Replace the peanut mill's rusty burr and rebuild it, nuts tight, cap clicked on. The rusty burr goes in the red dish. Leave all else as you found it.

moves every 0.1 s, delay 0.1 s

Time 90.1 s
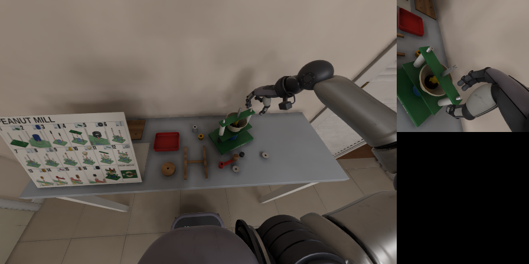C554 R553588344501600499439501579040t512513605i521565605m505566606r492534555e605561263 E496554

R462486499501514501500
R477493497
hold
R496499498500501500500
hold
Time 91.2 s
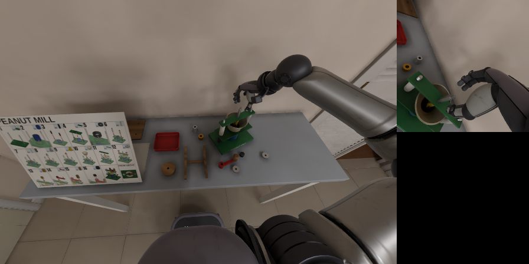C554 R542587344500600500453500589040t512513605i521565605m505566606r492534555e602555269 E496554

R498538499
R498530499
R499519499
hold
hold
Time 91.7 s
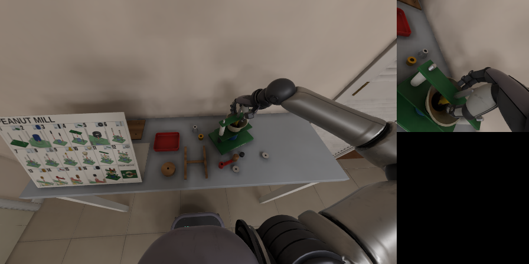C554 R541600344500600500453500589040t512513605i521565605m505566606r492534555e603558268 E496554

R499501499
hold
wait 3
Rt500506500i499495501m500494500
hold
Ri500495500m500494500
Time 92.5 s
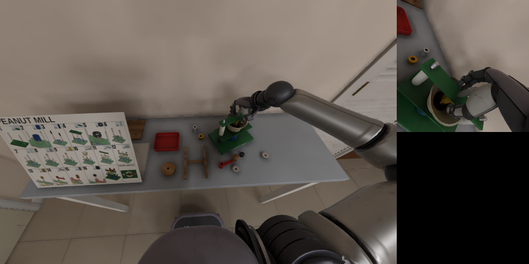C554 R541601344500600500453500589039t512514605i520564605m505565606r492534555e603559268 E496554

Rt500505500i500493500m500494500
Rt500505500i500493500m500494500
Ri500494500m500494500
Rt501504499i500497499m500497499
Rt501511497i499495498m500495497r500500498
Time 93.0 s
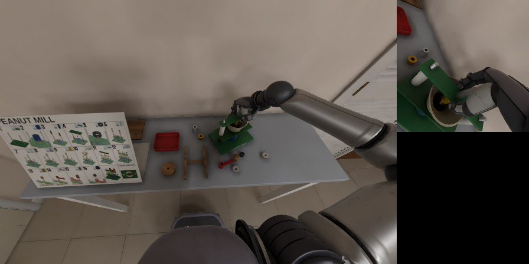C554 R541601344500600500453500589025t512520605i520557606m505557606r492534555e603559268 E496554

Rt502517495i499492497m500493496
Rt502518495i499491497m500492496r500500497
R499493499i499490497m500491497
R499483499t501517495r500500498
R499472500r500500498
R499465499r500500498
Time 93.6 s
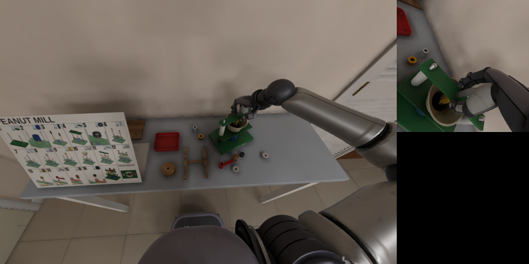C554 R542599344500600500454500589023t513521604i521557605m506557605r492534552e603558268 E496554

R498460499e497492502
R498459499r500500498
R509464498
R527473495
R545491492t502517495r500501498
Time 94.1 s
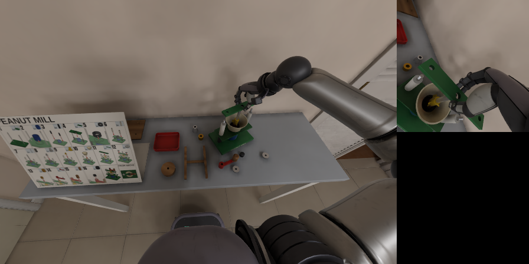C554 R543585344500600500453500589023t512521604i521556605m506557605r492534549e602555268 E496554

R556512489
R557532489
R553546490
R547554491r500501500
R543559491
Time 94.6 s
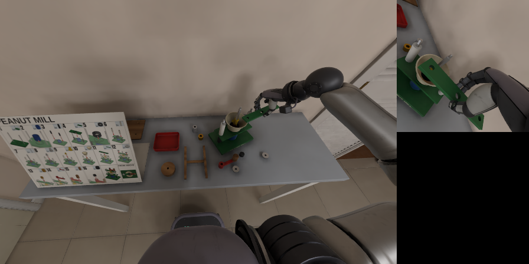C554 R561591341500600500453500589023t512521604i521556605m506557605r492535547e607564258 E496554

R539563492
R536566492
R532567493
R527569494
R521566495500499499500
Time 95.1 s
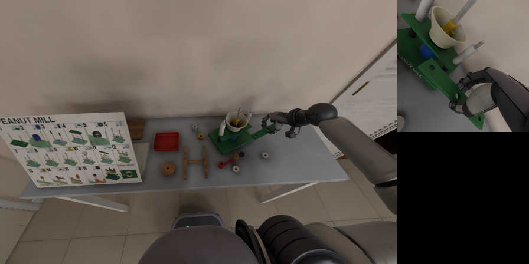C554 R578618338500600500453500588023t512521604i521556605m506557605r492536547e610575247 E496554

R515559496
R509546497
R504532499
R501519499
R499510499
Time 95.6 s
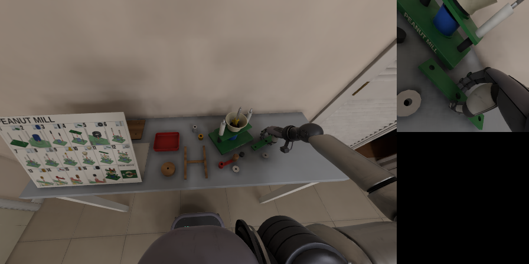C554 R583638337500600500453500588023t512521604i521556605m506557605r492536547e610576247 E496554

hold
hold
R499500500
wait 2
Rt502509498i499495499m499495499
Rt500501500i500500501m500499500
Rt500499500i500502500m500502500
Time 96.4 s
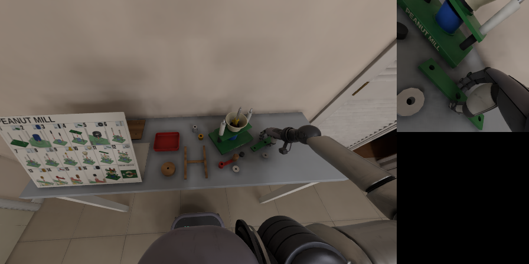C554 R584640337500600500453500588023t512521604i521556605m506557605r492536547e610576248 E496554

Rt500498500i500503500m500503500
Rt500497500i500505500m500504500
Rt500493500i500509500m500509500r500499502
Rt500493500i500509500m500509500r500499504
Ri500508500m500508500r500499505
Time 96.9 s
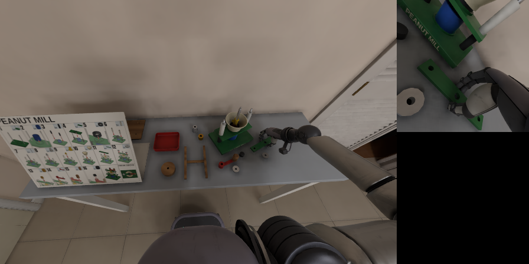C554 R584640337500600500453500588032t513516605i520561606m506561605r492535548e610576248 E496554

Rt500499500r500499505
Ri499503500r500499504
R499497500t500501500
R499491500r500500502
R496478501499501501500t500506500i500498500m500498500r500500501
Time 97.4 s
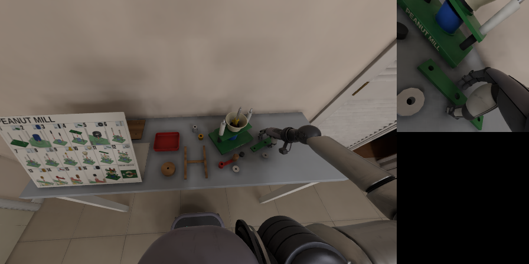C554 R584640337500600500453500588044t512512605i520569605m506568605r492534554e610576247 E496554

R492461502499503502500t501513498i500494499m500494499r500501498
R485447503498505505500t500499500i500497500m500497500r500500501
R479440504497508507500r500500501
R474437505496510509500
R469437506496511509500t500497500
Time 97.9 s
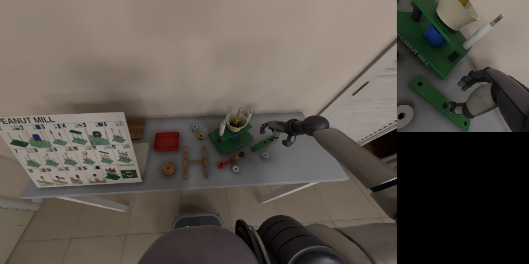C554 R580626338496600498457500590037t513516604i520565605m506565605r492534555e610576246 E496554

R465438506496512510500
R461440507496512510500
R458442507496512511500
R455445508497511511500
R450452509497511511500
